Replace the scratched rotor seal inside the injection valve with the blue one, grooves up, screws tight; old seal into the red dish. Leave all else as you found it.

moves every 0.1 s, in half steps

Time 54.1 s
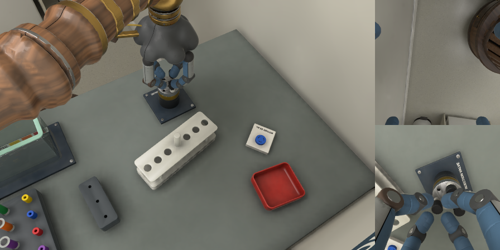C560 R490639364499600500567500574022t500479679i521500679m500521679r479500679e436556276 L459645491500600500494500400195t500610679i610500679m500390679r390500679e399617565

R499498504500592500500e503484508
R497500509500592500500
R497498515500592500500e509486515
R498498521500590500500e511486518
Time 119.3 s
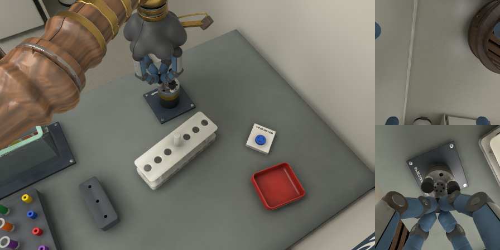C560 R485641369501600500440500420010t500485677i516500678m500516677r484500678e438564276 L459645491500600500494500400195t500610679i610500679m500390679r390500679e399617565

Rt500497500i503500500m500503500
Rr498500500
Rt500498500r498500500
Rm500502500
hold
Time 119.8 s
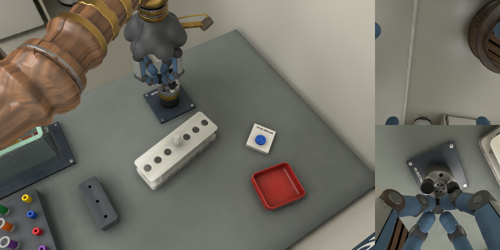C560 R485642369500600500439500420016t500482677i518500677m499519677r482500678e438564276 L459645491500600500494500400195t500610679i610500679m500390679r390500679e399617565

hold
R498496498m500499500
R498490498
R498484498500514500500t500499500i501500500m500499500r499500500
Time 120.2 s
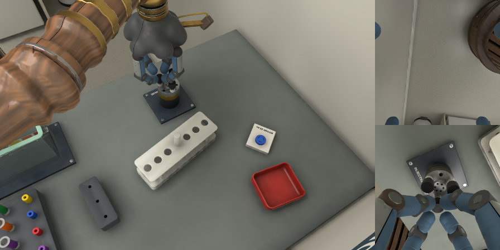C560 R485640369500600500438500421016t500482677i518500678m499519677r482500678e438564276 L459645491500600500494500400195t500610679i610500679m500390679r390500679e399617565

R498486498500552500500t500498501i502500501m500501501r498500501e500486502
R498488498500582500500t500497501i502500501m500502501e501480504
R496492499500592500500t500497501i502500501r498500500e501484504
R492496499500594500500t500498501m500502501r498500500e500490502
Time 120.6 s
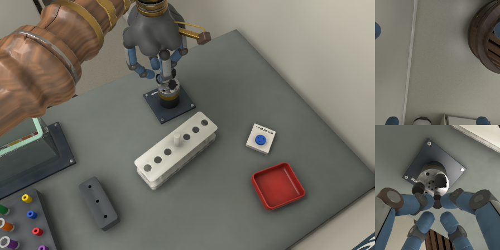C560 R484638369500600500404500470021t500479678i520500678m499520678r480500678e438560276 L459645491500600500494500400195t500610679i610500679m500390679r390500679e399617565

R489500498500594500500e498488498
R487500496500594500500e498486500
R487498496500594500500i501500500e498488500
R491498497500594500500e501490504
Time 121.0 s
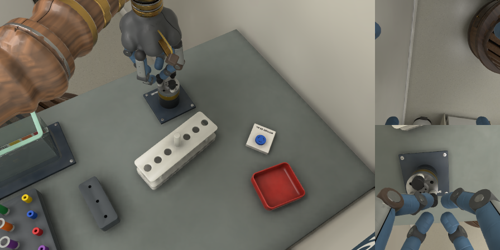C560 R482638369500600499409500541022t500479679i521500679m499521679r479500679e437556276 L459645491500600500494500400195t500610679i610500679m500390679r390500679e399617565

R498498498500594500500e501488504
R500498498500594500500
R498500498500592500500e501488504
R498500498500592500500
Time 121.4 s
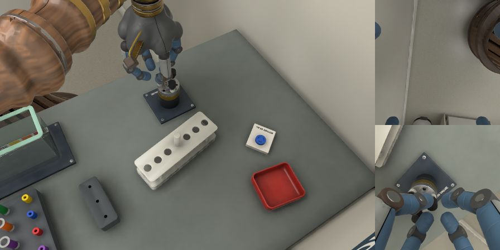C560 R482639369500600499458501591022t500479679i521500678m499521679r478500679e436553276 L459645491500600500494500400195t500610679i610500679m500390679r390500679e399617565

R498498498500594500500e501484506
R498498498500594500500
R498498498500594500500e501484506
R498500498502594500500
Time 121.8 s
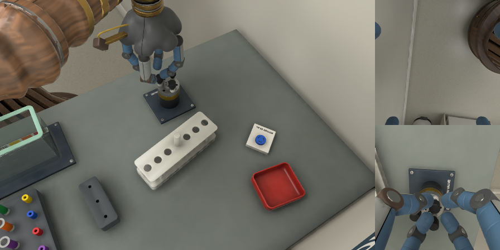C560 R482638369499600499528501596022t500479679i521500679m499521679r478500679e436550277 L459645491500600500494500400195t500610679i610500679m500390679r390500679e399617565

R498498498502594500500e499482506
R501498496500594500500
R505498495500596500500e499482506
R509500492500598500500
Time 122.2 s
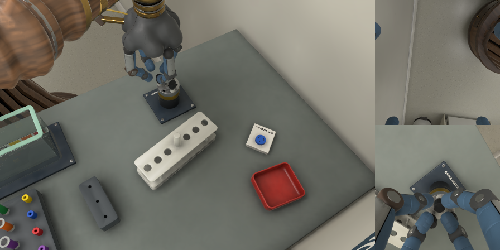C560 R483639368499600500585501553022t500479679i521500679m499521679r478500679e436545278 L459645491500600500494500400195t500610679i610500679m500390679r390500679e399617565

R514498489500600500500e499482506
R520498486500600500500e499480508
R520498486500602500500e499480508
R520500486502602498500e499482508
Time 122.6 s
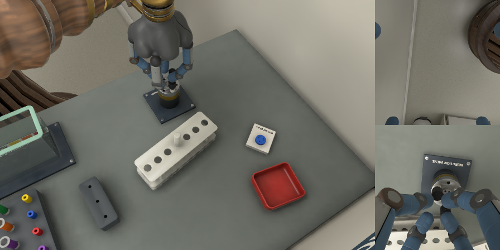C560 R488639366499600500597501478022t500479679i521500679m499521679r478500679e435540280 L459645491500600500494500400195t500610679i610500679m500390679r390500679e399617565

R518498489500602498500e500480510
R517498491500602500500e503480516
R515498495500600500500e503478516
R512498498500598498500e503476518
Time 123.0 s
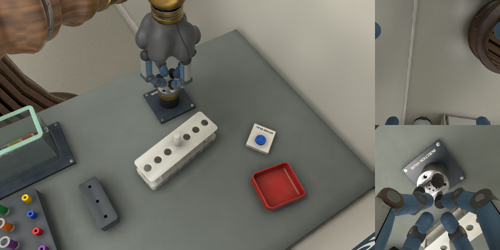C560 R492639364500600500554500416022t500479679i521500679m499521679r478500679e435535283 L459645491500600500494500400195t500610679i610500679m500390679r390500679e399617565

R508498499500598498500e503476518
R502500500500598500500e501474518
R498502500502596500500
R498508498500566498500
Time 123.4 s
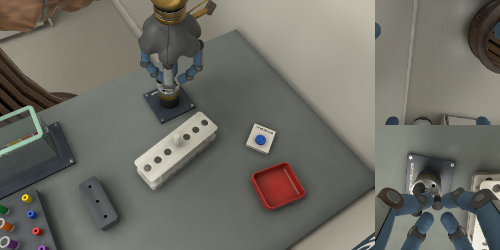C560 R493639365500600500486500401022t500479679i521500679m499521679r478500679e435529287 L459645491500600500494500400195t500610679i610500679m500390679r390500679e399617565

R495516497500528500500e508516499
R497516496e509526492
hold
R498502498t500498501
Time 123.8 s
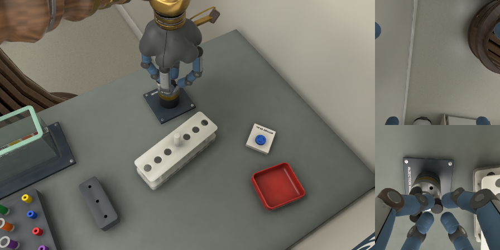C560 R493642364500600500480500402021t500480678i521500679m499521679r479500678e436531286 L459645491500600500494500400195t500610679i610500679m500390679r390500679e399617565

hold
Rm501499500
Rt500503501i496500500m501495500r504500500e504510499
Re505520493
Rt500503501i496500500m500496500
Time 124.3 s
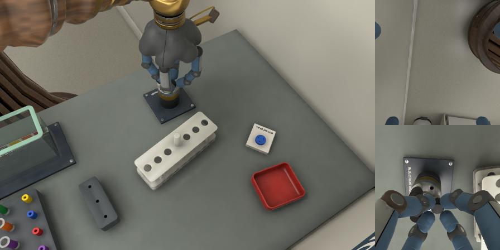C560 R493642364500600500480500402016t500482679i518500679m500518679r482500679e436533285 L459645491500600500494500400195t500610679i610500679m500390679r390500679e399617565

Rt500501499i498500499m500498498r501500499
Rt500505497i493500496m500491495r507500496
Rt500509494i487500492m500485491r513500492
Rt500511493i485500491m500483490r515500491
R498498498500498498500t500508495i489500494m500486492r511500494
R498500498500474500500t500503499i498500499m500494497r502500499e506532489
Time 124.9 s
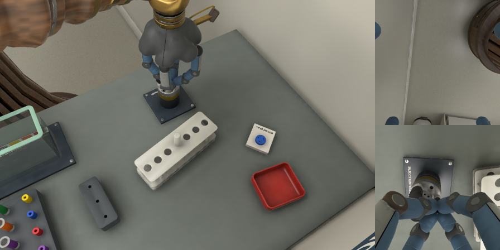C560 R493641364500600500481500402004t500488675i512500675m500512675r487500675e436533285 L459645491500600500494500400195t500610679i610500679m500390679r390500679e399617565

R498502500500442500500t500499501m500498499
R498504500502424500500i498500499m500496498r502500499
R498504498500414500500t500501499i497500498m500495497r504500498e506532491
R498504498500408500500t500502499i495500498m500494497r505500498
